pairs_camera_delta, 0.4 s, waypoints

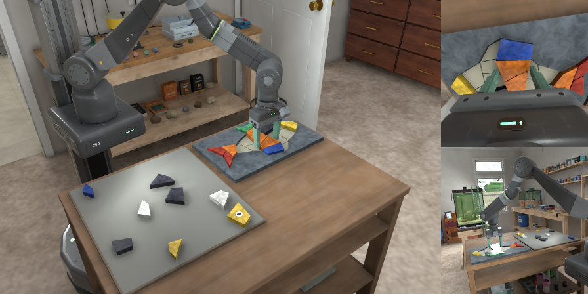R 149 -24 1253, 3 82 57, -83 33 -44, 68. Base. Camera 719, -3 -83 -56

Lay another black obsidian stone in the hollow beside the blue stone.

position x=-17 y=-11 z=-30 rotation rx=+0.1 ry=+3.7 rz=+2.7 | base forward=+0 left=+0 turn_left=+0.0
